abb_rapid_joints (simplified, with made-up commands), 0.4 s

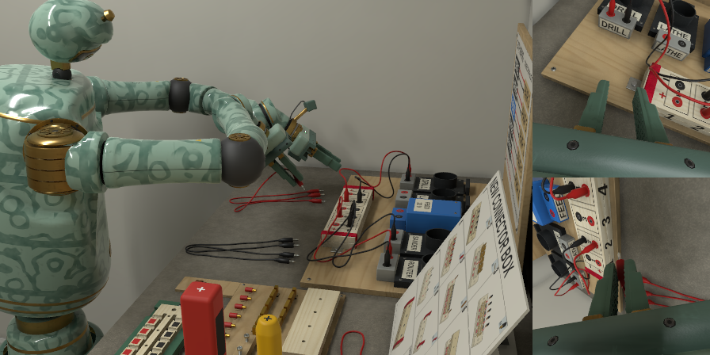R joints 99 15 -87 102 86 -116 46, 583 -26 103, 64 -9 -76, -74 20 -64, 9. L joints 94 29 -89 86 54 -57 -107, 720 87 86, 77 -25 -58, -31 -95 0, 28. Torso joints 241. Base. Camera 192 -1384 625, 22 91 -34, 97 -24 -3
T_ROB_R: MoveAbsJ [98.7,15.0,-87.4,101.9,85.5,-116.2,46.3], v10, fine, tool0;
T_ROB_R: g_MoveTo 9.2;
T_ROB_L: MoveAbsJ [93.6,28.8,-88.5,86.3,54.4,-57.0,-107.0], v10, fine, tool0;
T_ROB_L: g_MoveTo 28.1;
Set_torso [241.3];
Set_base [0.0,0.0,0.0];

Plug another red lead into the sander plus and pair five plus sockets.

T_ROB_R: MoveAbsJ [95.8,25.5,-81.4,112.2,86.4,-110.1,68.8], v150, fine, tool0;
T_ROB_R: g_MoveTo 0.0;
T_ROB_L: MoveAbsJ [90.5,29.6,-88.3,97.7,49.2,-70.9,-90.2], v150, fine, tool0;
